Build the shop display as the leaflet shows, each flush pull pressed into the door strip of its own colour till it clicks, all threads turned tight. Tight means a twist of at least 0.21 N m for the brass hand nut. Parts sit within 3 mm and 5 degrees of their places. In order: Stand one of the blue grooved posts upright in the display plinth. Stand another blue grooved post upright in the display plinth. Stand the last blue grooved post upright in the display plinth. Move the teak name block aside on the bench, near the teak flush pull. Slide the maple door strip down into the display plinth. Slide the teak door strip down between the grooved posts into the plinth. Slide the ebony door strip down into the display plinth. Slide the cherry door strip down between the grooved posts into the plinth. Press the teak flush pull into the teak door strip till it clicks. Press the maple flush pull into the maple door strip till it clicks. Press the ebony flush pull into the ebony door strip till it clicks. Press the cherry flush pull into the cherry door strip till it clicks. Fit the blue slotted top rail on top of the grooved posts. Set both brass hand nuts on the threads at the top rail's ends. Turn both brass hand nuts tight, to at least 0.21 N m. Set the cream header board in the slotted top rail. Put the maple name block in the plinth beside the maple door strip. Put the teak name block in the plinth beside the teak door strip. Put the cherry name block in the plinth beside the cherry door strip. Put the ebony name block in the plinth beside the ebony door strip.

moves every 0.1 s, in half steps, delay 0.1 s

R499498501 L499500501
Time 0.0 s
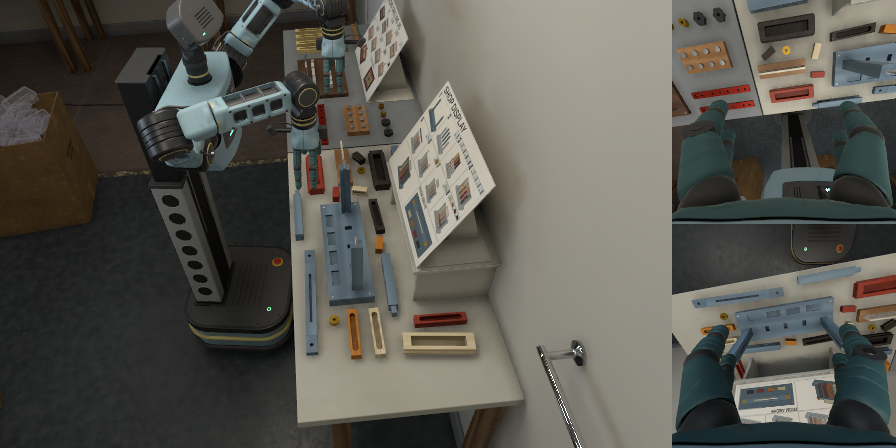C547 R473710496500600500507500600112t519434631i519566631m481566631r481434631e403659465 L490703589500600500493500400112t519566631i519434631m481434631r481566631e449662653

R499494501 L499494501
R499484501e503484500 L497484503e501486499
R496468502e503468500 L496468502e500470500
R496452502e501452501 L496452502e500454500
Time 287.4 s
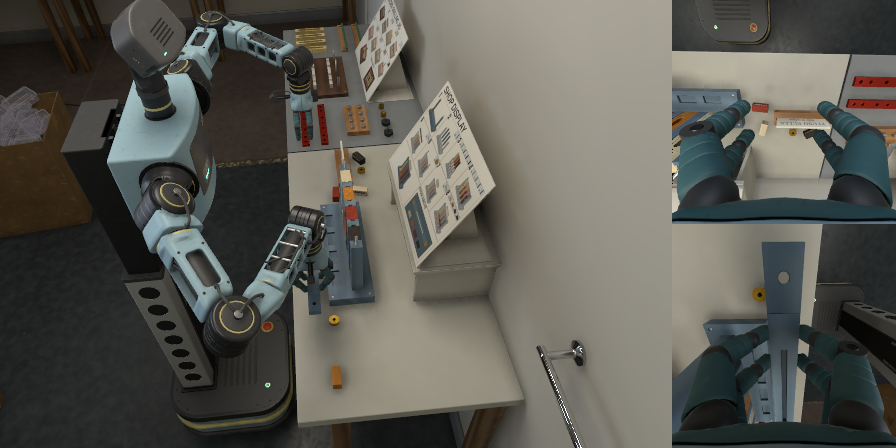C547 R475755449500600501400500491023t519480630i519520630m481520630r481480630e447700379 L465736573499600500491500600069t518543631i519457631m481457631r481543631e401676615

R547386604
R556396601500500500500e591466601
R561408592500504500500e580440593
R558428575500508500500e561432575
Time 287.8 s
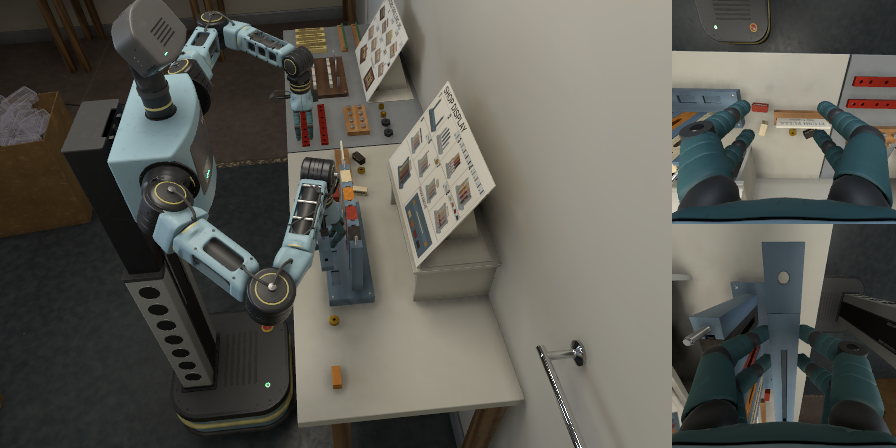C547 R483736466499600500401499488023t519480630i519520630m481520630r481480630e463695397 L465736574499600500491500600069t518543631i519457631m481457631r481543631e400676615

R548446554501508499500e541446559
R529468530e521472534
Re507490513
hold
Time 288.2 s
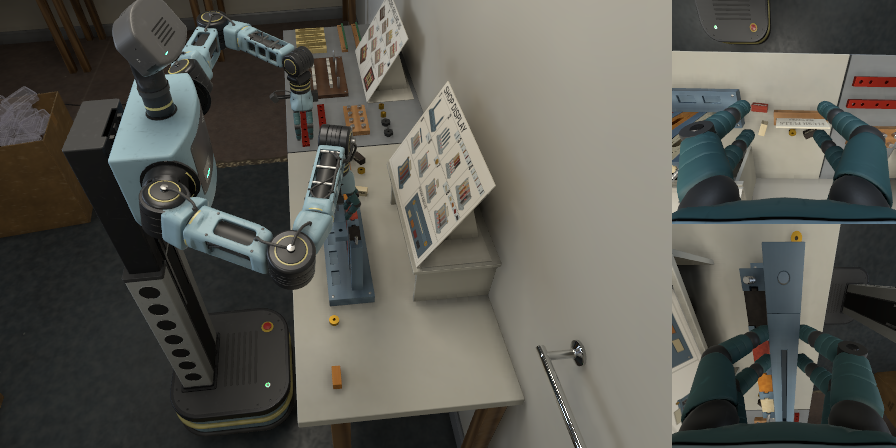C547 R491728476499600499400499492023t519480630i519520630m481520630r481480630e469688404 L465736574499600500491500600069t518543631i519457631m481457631r481543631e400676615

hold
hold
hold
hold
R501500499501500501500
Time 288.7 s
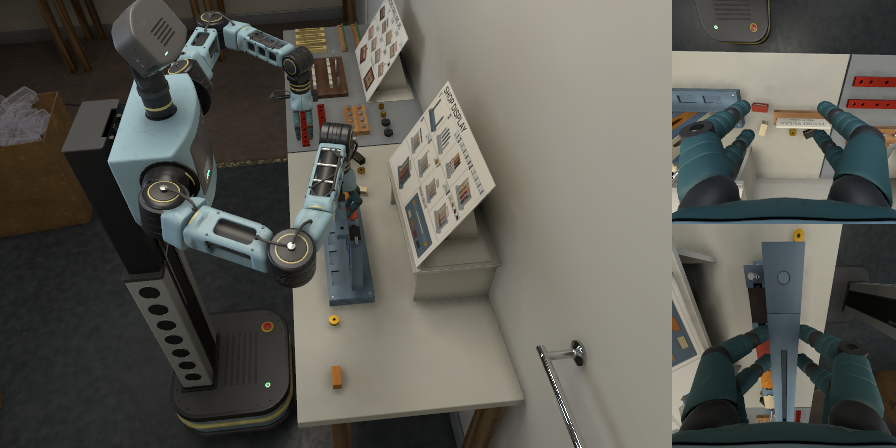C547 R491728476500600500400500492023t519480630i519520630m481520630r481480630e469688404 L465736574499600500491500600069t518543631i519457631m481457631r481543631e400676615

R510502498
R521504498503500506500
R532506498502500507500
R537506499503500508500
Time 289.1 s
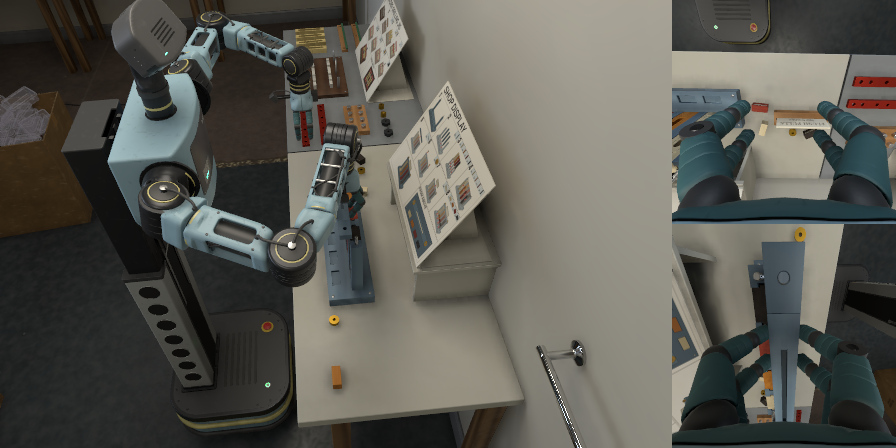C547 R495729476496600501400496492023t519480630i519520630m481520630r481480630e469688405 L464736574499600500491500600069t518543631i519457631m481457631r481543631e400676615

R537508499502500507500
R525512499
R511516497501500501500
R500516497
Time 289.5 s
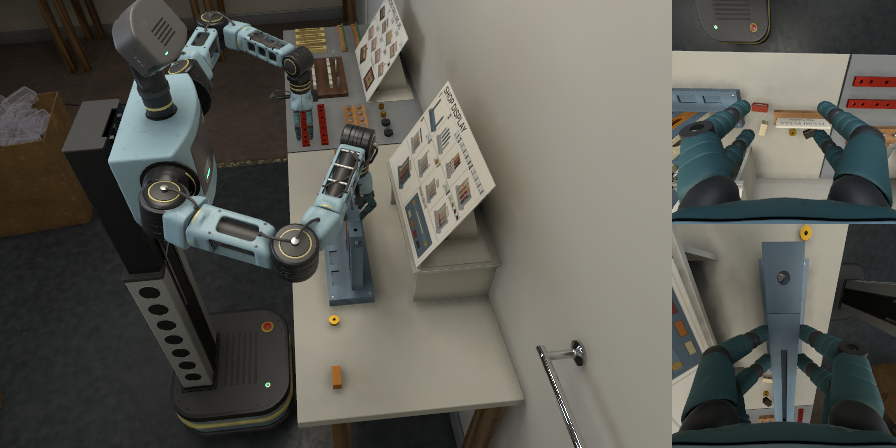C547 R500731476493600501401493492023t519480630i519520630m481520630r481480630e470689408 L465736574499600500491500600069t518543631i519457631m481457631r481543631e400676615

R497514497
R497514497
R499514499
R499512499
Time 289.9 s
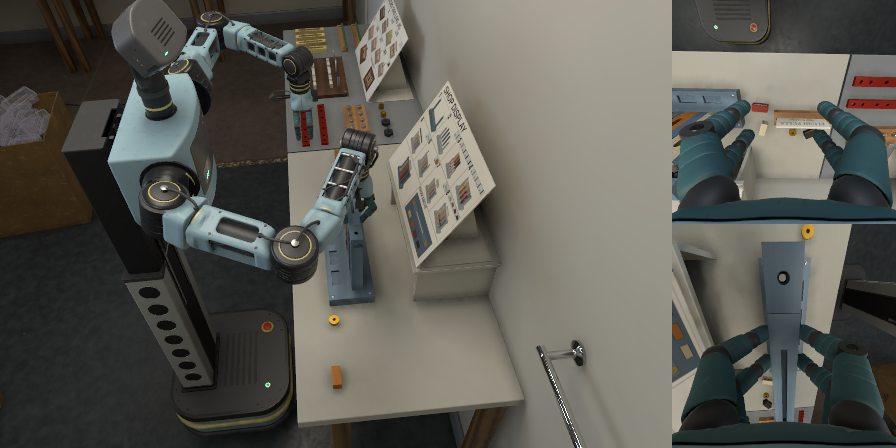C547 R500733476493600501401493492023t519480630i519520630m481520630r481480630e469690407 L464736574499600500491500600069t518543631i519457631m481457631r481543631e400676615

hold
R497502497
R497500497
R497500497
hold
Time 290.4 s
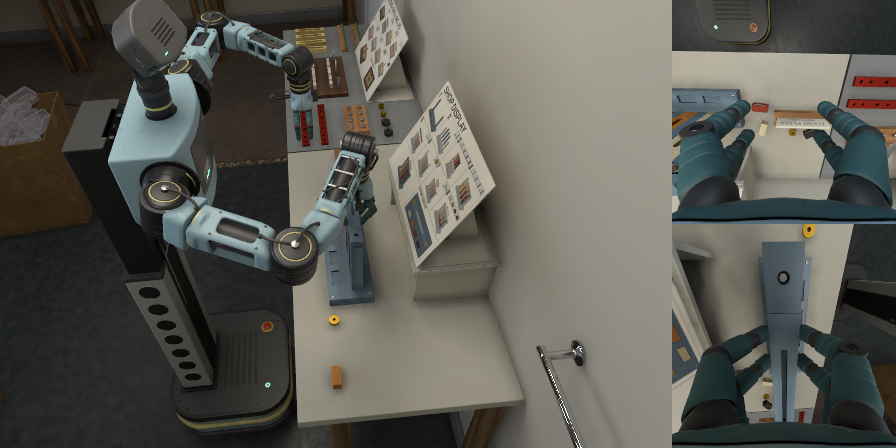C547 R500734476493600502401494492023t519480630i519520630m481520630r481480630e469691407 L465736574499600500491500600069t518543631i519457631m481457631r481543631e400676615

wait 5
R497498497
hold
hold
R497494497
R497490497
R497484497
R497478497
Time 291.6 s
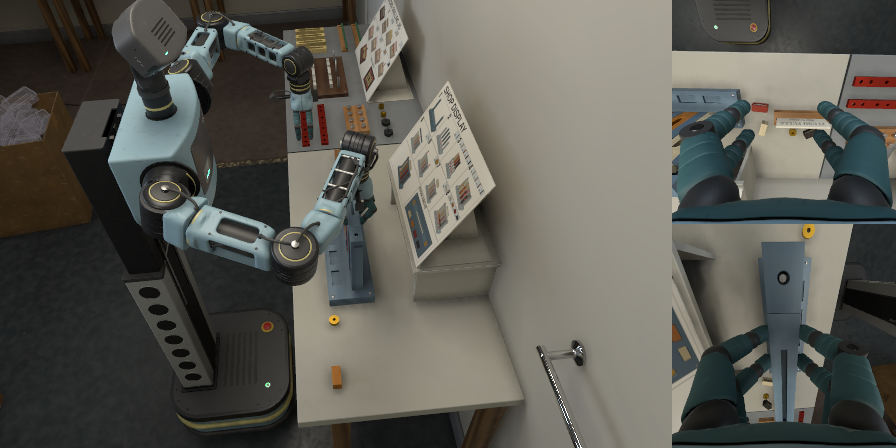C547 R500733476493600502401494492023t519480630i519520630m481520630r481480630e469690407 L465736574499600500491500600069t518543631i519457631m481457631r481543631e400676615

R494474497
R491472497
R482478496500500497500
R472486495500500494500
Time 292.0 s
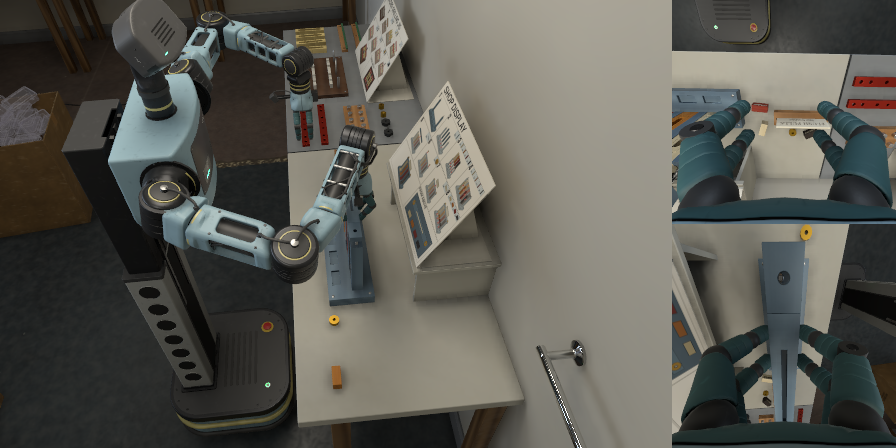C547 R498729476494600501400494492023t519480630i519520630m481520630r481480630e469689407 L464736574499600500491500600069t518543631i519457631m481457631r481543631e400676615

R465494494500500494500
R463496495500500494500
R469496495
R476496496500500497500t500521491r500534481
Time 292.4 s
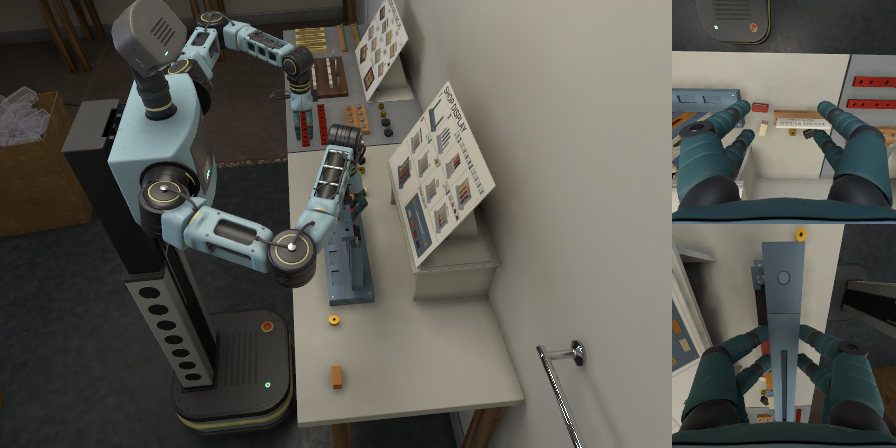C547 R493728475498600501400498492023t519480630i519520630m481520630r481480630e468689404 L464736574499600500491500600069t518543631i519457631m481457631r481543631e400676615

hold
R493498499
R496498499
hold
hold
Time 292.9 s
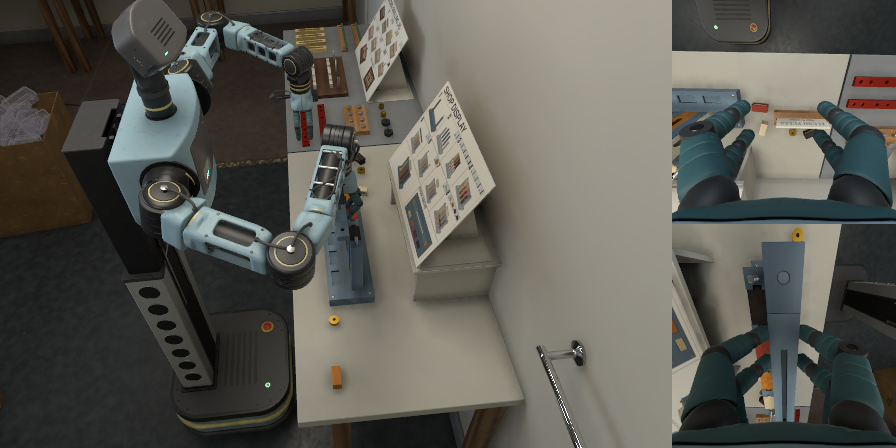C547 R491728475498600501400498492023t519480630i519520630m481520630r481480630e468689404 L464736574499600500491500600069t518543631i519457631m481457631r481543631e400676615

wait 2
R503500497
R510500498501498501500
R521502501502498504500
R531504502503500506500
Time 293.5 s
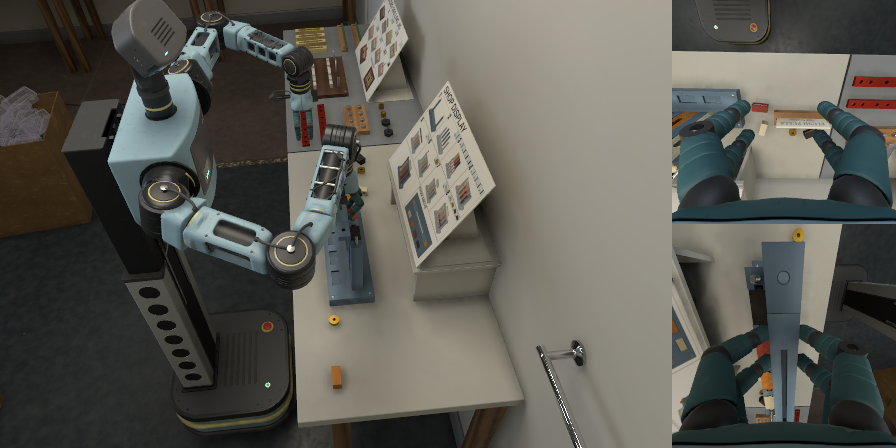C547 R493728475497600501400497491023t519480630i519520630m481520630r481480630e468689404 L464736574499600500491500600069t518543631i519457631m481457631r481543631e400676615

R537506502502500507500
R537508502
R524510501500500503500
R510514498
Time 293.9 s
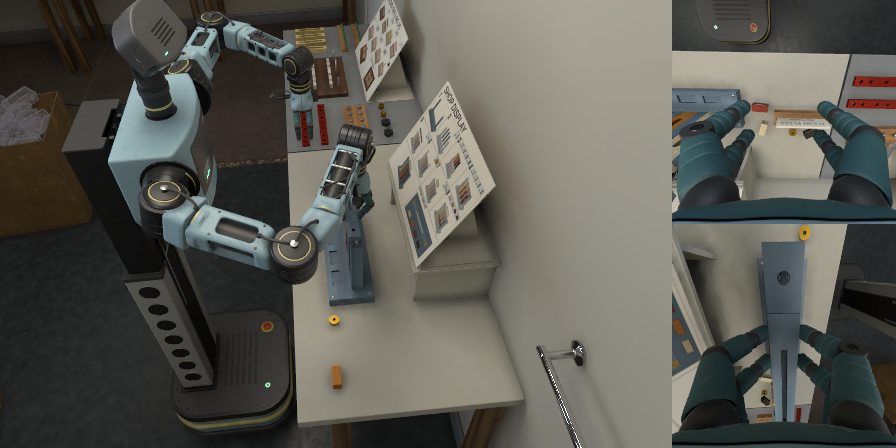C547 R499730476493600502401493491023t519480630i519520630m481520630r481480630e470689408 L465736574499600500491500600069t518543631i519457631m481457631r481543631e400676615

R500514497
R497514497
R497514497e498500496
R499514499
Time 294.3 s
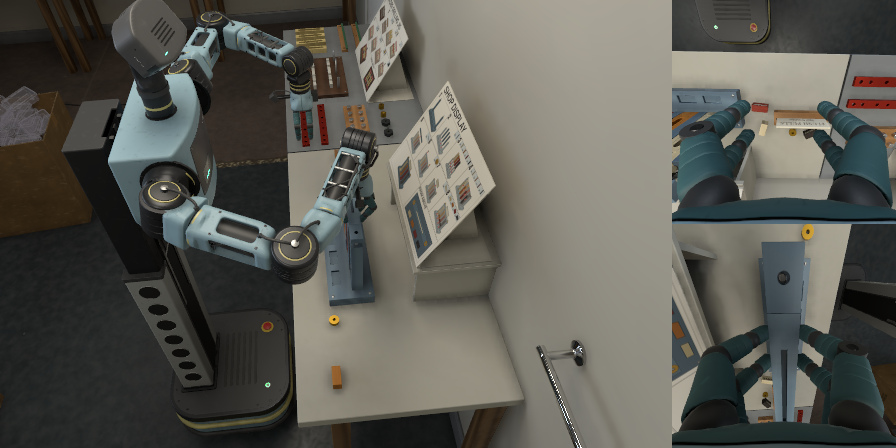C547 R500733476493600501401493491023t519480630i519520630m481520630r481480630e469690407 L464736574499600500491500600069t518543631i519457631m481457631r481543631e400676615

R499512499
hold
R497504497
hold
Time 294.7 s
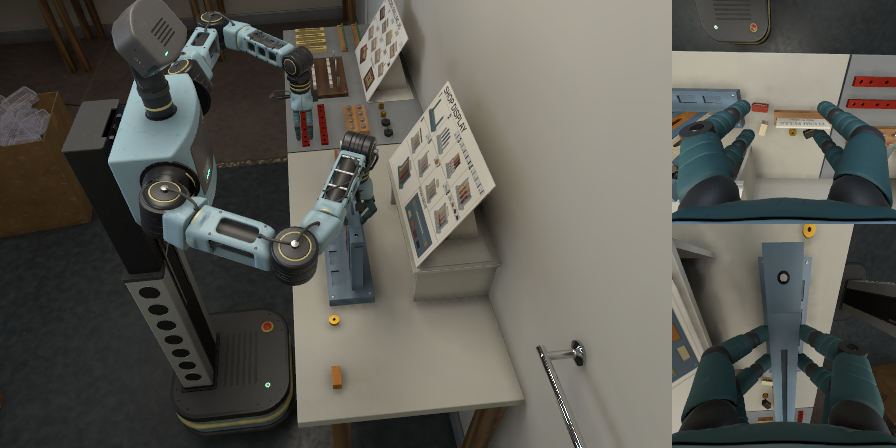C547 R500734476493600502401493491023t519480630i519520630m481520630r481480630e469690407 L464736574499600500491500600069t518543631i519457631m481457631r481543631e400676615

hold
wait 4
R497496497
R497492497
R499486499
